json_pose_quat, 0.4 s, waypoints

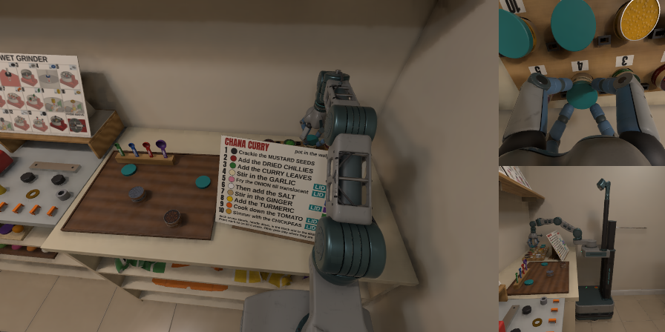R 762 -30 940, 8 0 -100, 73 68 6, 52, tips 0 -36 157, 36 0 157, 0 35 157, -35 0 157. Base. Head 5 48. Camera 18 170 1566, 67 6 -74, 9 -100 0
{"arm": {"position": [0.762, -0.030, 0.940], "rotation": [0.038, 0.402, 0.915, 0.017], "gripper": 0.052, "thumb": [0.000, -0.036, 0.157], "index": [0.036, 0.000, 0.157], "middle": [0.000, 0.035, 0.157], "ring": [-0.035, 0.000, 0.157]}, "base": [0.000, 0.000, 0.000], "head": [0.089, 0.837]}

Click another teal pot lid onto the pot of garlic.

{"arm": {"position": [0.763, -0.030, 0.934], "rotation": [-0.005, 0.402, 0.916, 0.001], "gripper": 0.037, "thumb": [0.000, -0.030, 0.155], "index": [0.025, 0.000, 0.153], "middle": [0.001, 0.024, 0.153], "ring": [-0.026, 0.000, 0.154]}, "head": [0.087, 0.836]}
